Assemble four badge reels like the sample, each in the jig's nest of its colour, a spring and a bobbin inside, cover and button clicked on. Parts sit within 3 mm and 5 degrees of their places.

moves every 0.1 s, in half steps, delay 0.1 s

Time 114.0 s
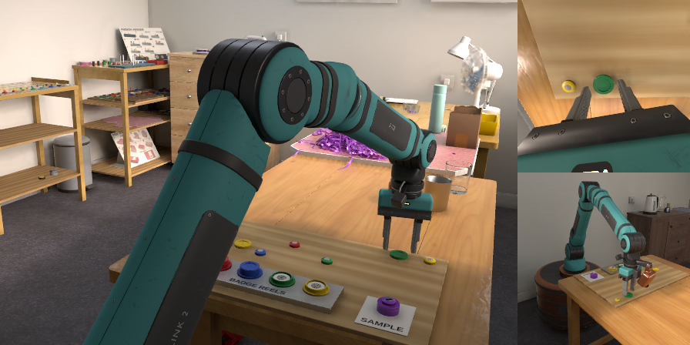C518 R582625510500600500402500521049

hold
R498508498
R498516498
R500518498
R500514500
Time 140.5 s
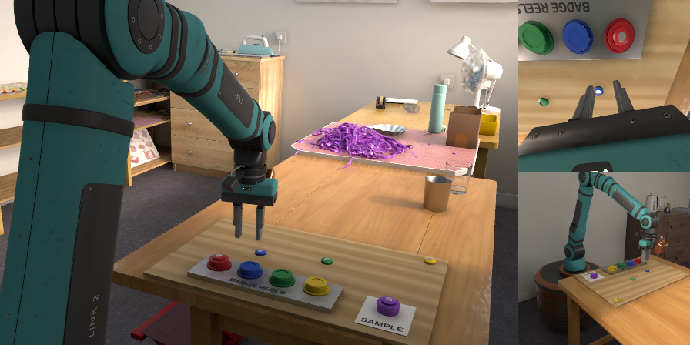C518 R500618504500600499402500521034

R523538522
R511522512
hold
hold
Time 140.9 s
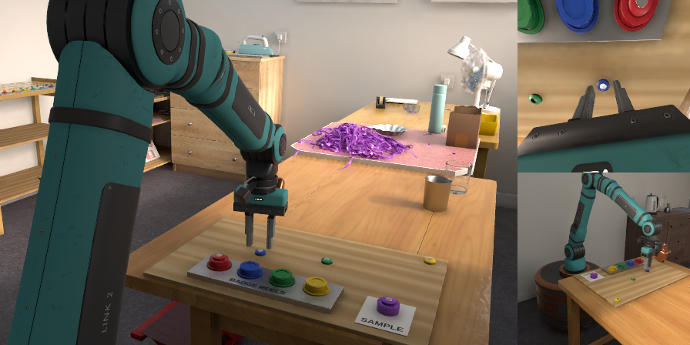C518 R504625508500600499402500521034

hold
R500508500
R500516500
R500518500
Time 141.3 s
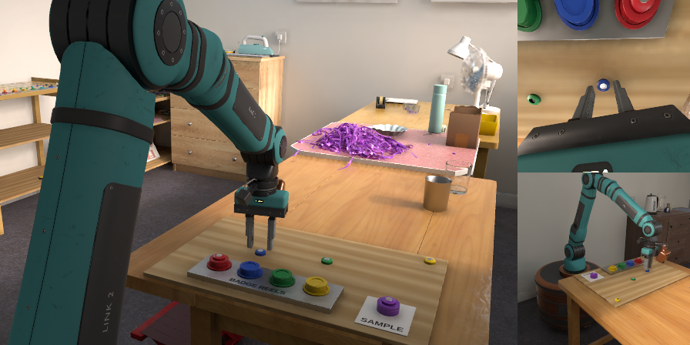C518 R504626508500600500402500521034

R500514500
R500508500
hold
R500500498
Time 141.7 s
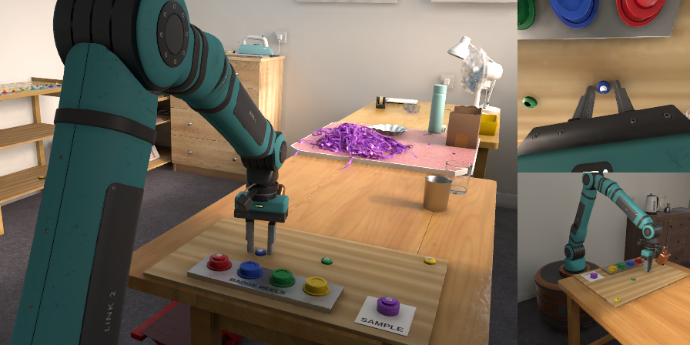C518 R504628508500600500402500521034

R500498498500500500486
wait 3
R500498498500500500495
hold
hold
R500484498
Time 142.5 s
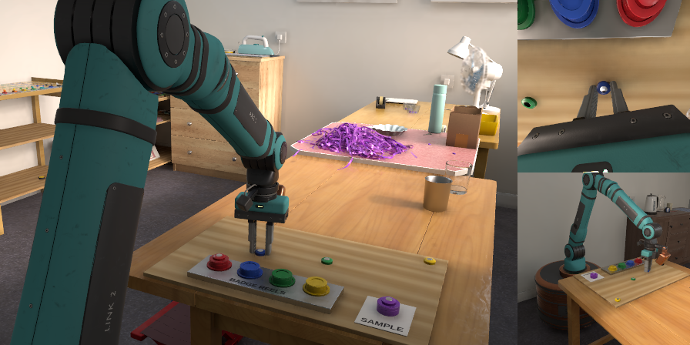C518 R504628508500600500402500521024

R500468498
R499448496
R497436488
R491440459
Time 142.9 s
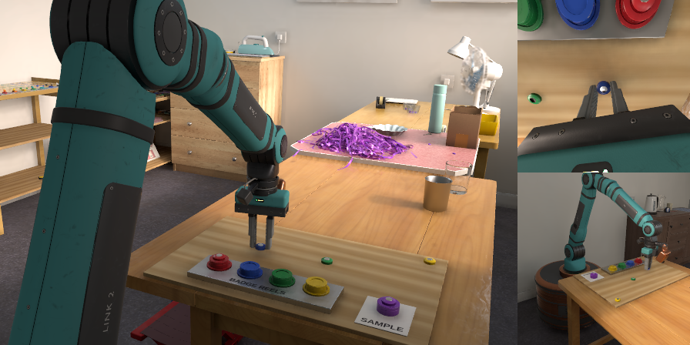C518 R504622508500600500402500521024

R486452425
R480470398
R479482384
R480492390
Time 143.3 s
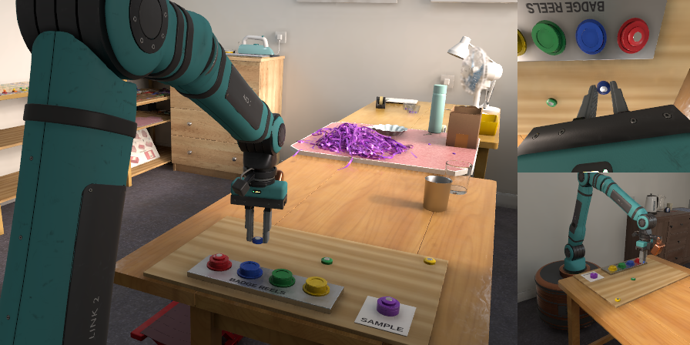C518 R502616494500600500402500521024

R483496401500500500500
R486498425
R489498447
R493498469
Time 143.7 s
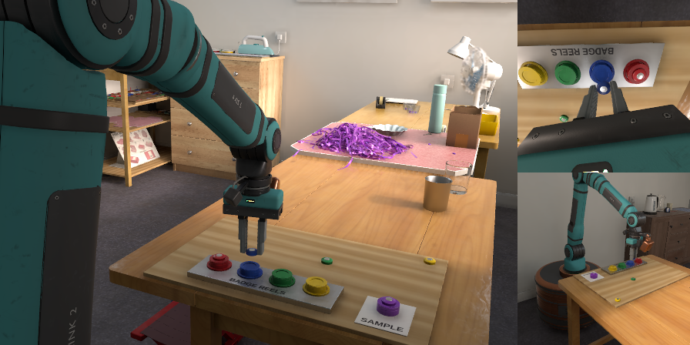C518 R500616481500600500402500521024

hold
hold
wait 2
R500508498
R499520496
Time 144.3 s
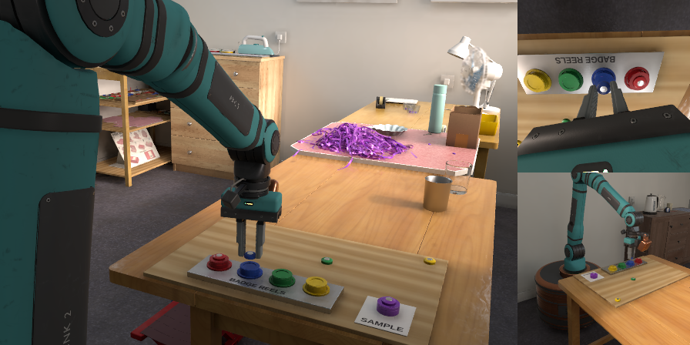C518 R499616479500600500402500521024

R498526498
R498524498
R498516498
hold
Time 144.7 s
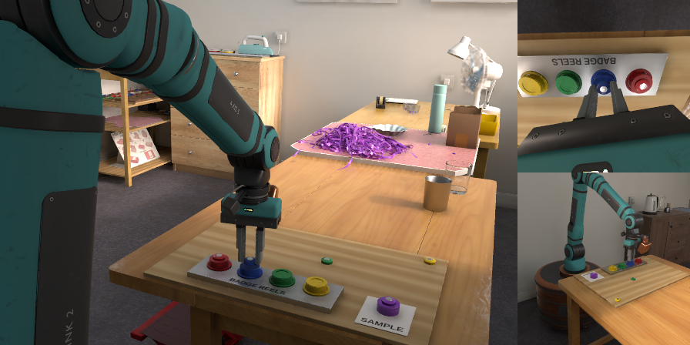C518 R499620479500600500402500521024

R500504498
R500500498500500500510
hold
hold
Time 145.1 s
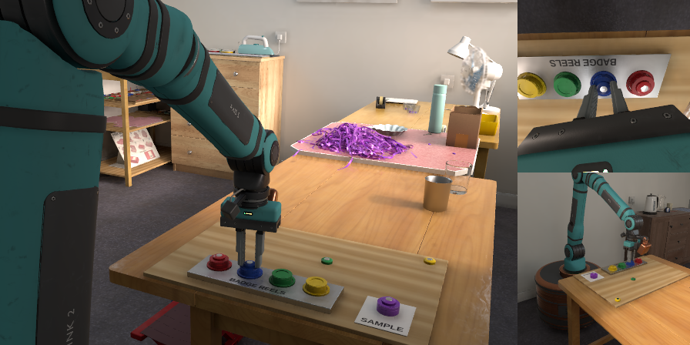C518 R499621479500600500402500521033

hold
R500496498
R500484498
R500474498
R500474498
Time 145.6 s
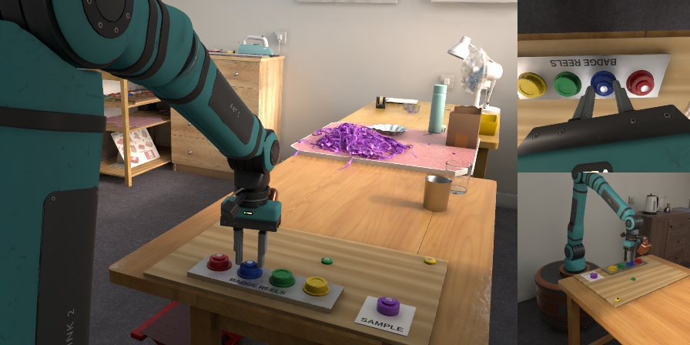C518 R499620479500600500402500521034

R498482498500500500466
R498494498
R498502498
R500508498
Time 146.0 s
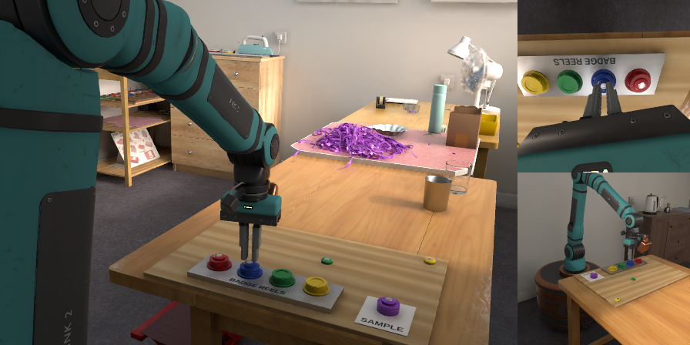C518 R499618479500600500402500521000

R500512498
R500518498
R500520498
R500522498
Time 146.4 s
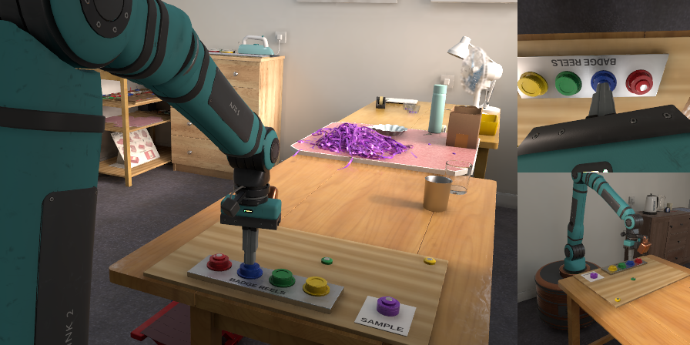C518 R499620479500600500402500521000

R500526498
R498526498
hold
hold
R498510498
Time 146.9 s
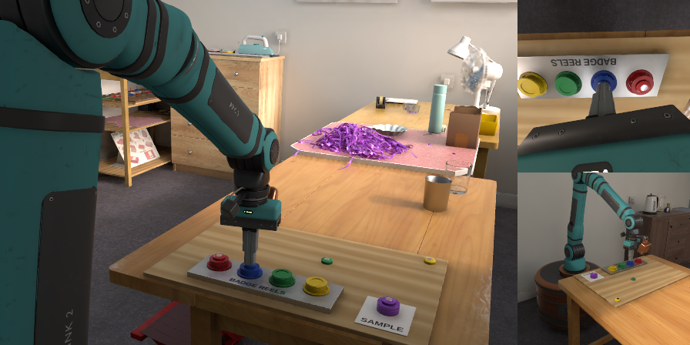C518 R499620479500600500402500521000

R498496498
R500482498
R502470500
R518462506
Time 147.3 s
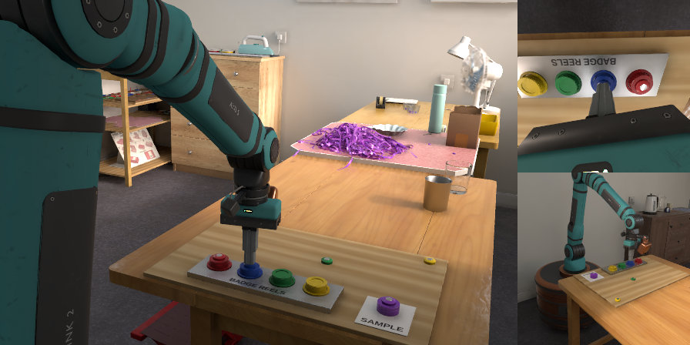C518 R499618479500600500402500521000

R541464518
R573474535
R601486550500500500534
R619494560
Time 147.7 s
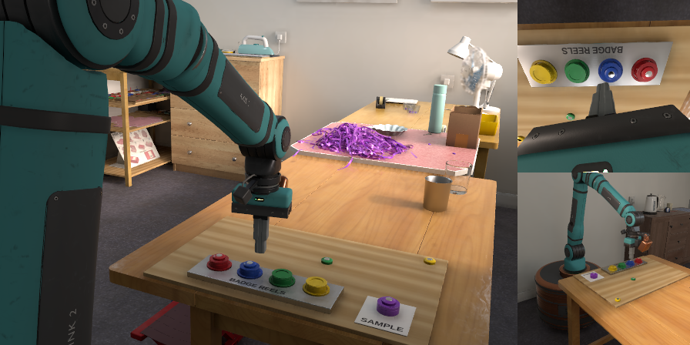C518 R508614484500600500402500521012

R628498562
R629506564
R626516561
R605536551
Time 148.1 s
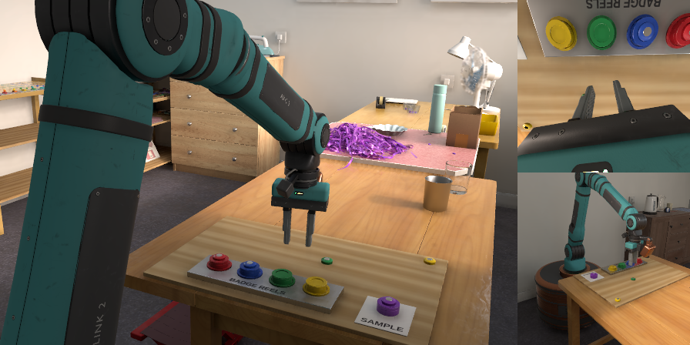C518 R531616495499600499402500521034

R582550540
R553550525
R532540516
R516524507
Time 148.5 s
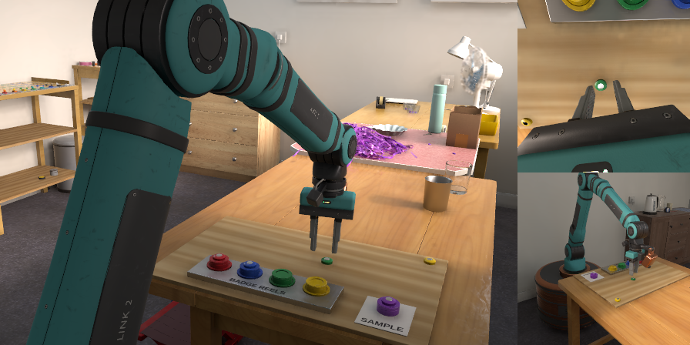C518 R539623499500600499402500521034

R507512503
hold
hold
hold
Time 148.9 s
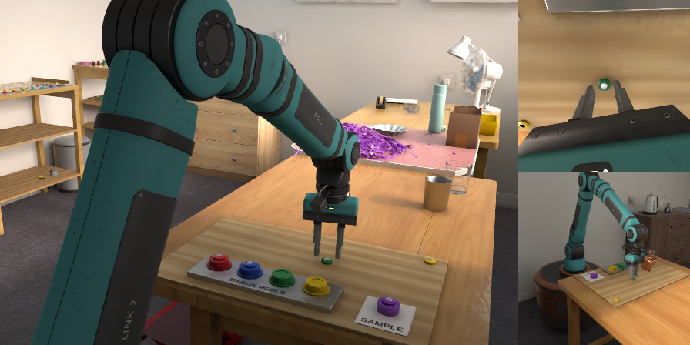C518 R541625500500600500402500521034

hold
R498506498
R498514500
R498518500
R500514500
hold
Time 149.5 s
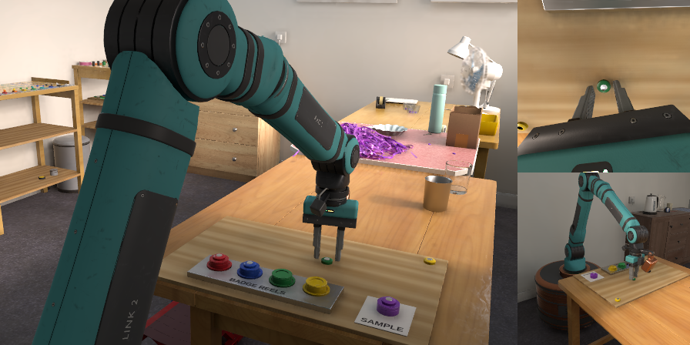C518 R541627500500600500402500521034

R500502498
hold
R498498498500500500486
hold
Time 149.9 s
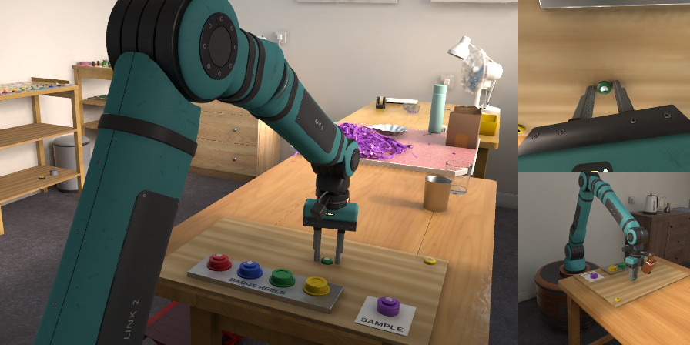C518 R541628500500600500402500521033

hold
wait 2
R498496500502500500495
hold
hold
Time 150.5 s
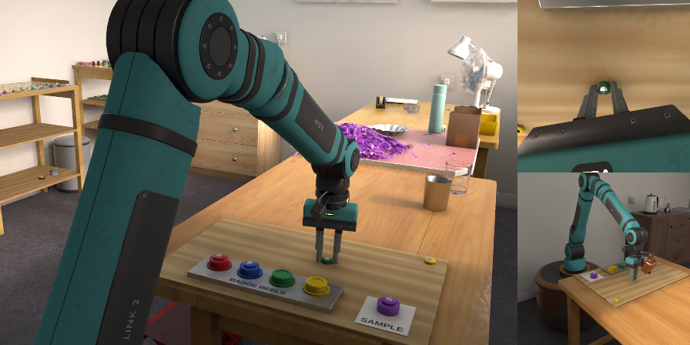C518 R541628500500600500402500521024

hold
R500484498
R498468498
R497450497
R492438491
